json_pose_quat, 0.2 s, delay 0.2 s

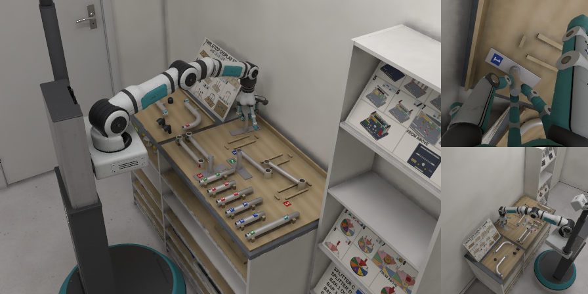R 761 242 94, 0 0 -100, -92 40 0, 19, tips 0 -16 148, 111 -36 131, 11 15 148, -10 14 148, -111 -36 131. Base. Camera -228 -1590 1488, 34 72 -60, 91 -42 1
{"arm": {"position": [0.761, 0.242, 0.094], "rotation": [0.001, 0.549, -0.836, -0.002], "gripper": 0.019, "thumb": [0.000, -0.016, 0.148], "index": [0.111, -0.036, 0.131], "middle": [0.011, 0.015, 0.148], "ring": [-0.010, 0.014, 0.148], "little": [-0.111, -0.036, 0.131]}, "base": [0.000, 0.000, 0.000]}

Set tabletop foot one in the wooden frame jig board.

{"arm": {"gripper": 0.013, "thumb": [0.000, 0.015, 0.122], "index": [0.103, -0.034, 0.138], "middle": [-0.009, -0.012, 0.124], "ring": [0.009, -0.012, 0.124], "little": [-0.103, -0.034, 0.138]}}
